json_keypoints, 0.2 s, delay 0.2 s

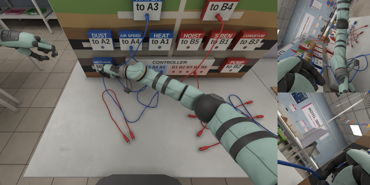R 608 177 80, 30 61 -73, 13 73 67, 0, tips 14 32 90, 16 45 92, 6 37 53. L 504 277 263, 30 -32 -90, -3 94 -35, 7, tips 14 -25 90, 15 -53 92, 5 -36 62. Base. Head 0 41. Camera 186 2 506, 59 0 -80, 0 -100 0
{"right": {"points": [571.2, 104.4, 168.0, 606.5, 170.1, 73.4, 609.1, 184.8, 86.7], "thumb": [13.7, 32.4, 90.1], "index": [16.1, 45.4, 92.0], "middle": [5.7, 37.4, 52.7]}, "left": {"points": [467.4, 316.2, 371.1, 503.2, 290.1, 258.7, 504.0, 264.7, 268.2], "thumb": [14.3, -25.1, 90.2], "index": [14.7, -53.2, 91.5], "middle": [5.3, -36.4, 62.3]}, "base": [0.0, 0.0, 0.000], "head": [-0.001, 0.721]}

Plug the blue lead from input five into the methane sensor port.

{"right": {"points": [569.7, 104.9, 168.4, 604.5, 168.5, 71.9, 607.9, 187.5, 89.1], "thumb": [14.4, 25.7, 90.4], "index": [14.6, 53.2, 91.5], "middle": [5.2, 37.1, 61.1]}, "left": {"points": [467.1, 316.3, 371.2, 502.8, 290.3, 258.7, 503.6, 264.7, 268.2], "thumb": [14.3, -25.3, 90.3], "index": [14.8, -53.3, 91.8], "middle": [5.2, -36.7, 61.6]}, "base": [-0.2, 0.0, 0.000], "head": [0.002, 0.721]}
